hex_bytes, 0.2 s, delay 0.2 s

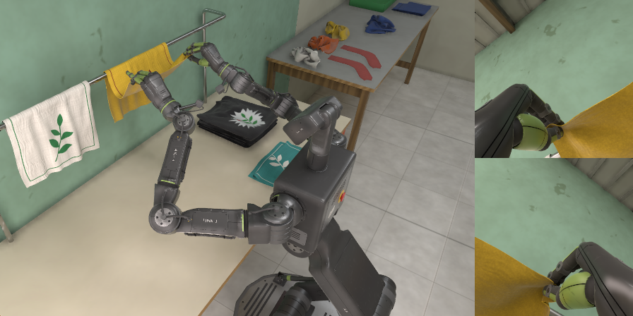R -161 629 1364, -88 18 45, -16 -98 8, 0, tips 17 41 125, 22 51 126, 8 50 126, -13 47 122, -28 49 110. L -296 626 1153, -77 18 62, 14 98 -11, 0, tips 15 -42 124, 21 -51 126, 5 -48 126, -12 -47 121, -28 -88 110. Base. Camera 1968, 2 63 77, 100 -3 0

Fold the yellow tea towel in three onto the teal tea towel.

8028457F08207FF7F8FFF8008008008008008008008008008008008008008008008047BC7F17DB7FF80FFFF800800800800800800800800800800800800800800800800800800
